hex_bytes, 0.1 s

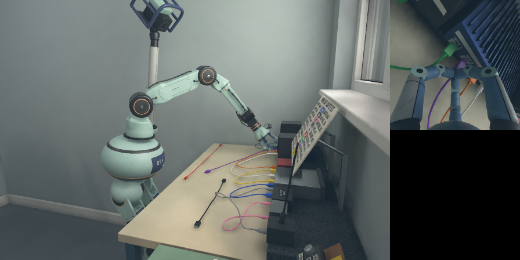R 444 445 1478, 59 77 -25, -5 -28 -96, 1, tips 0 -9 133, 5 3 130, -8 6 133. Base. Camera 487, -1 21 98, 100 3 0

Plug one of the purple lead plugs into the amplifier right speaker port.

81680880E800800800FFF8008008008008008008008008007FC800803
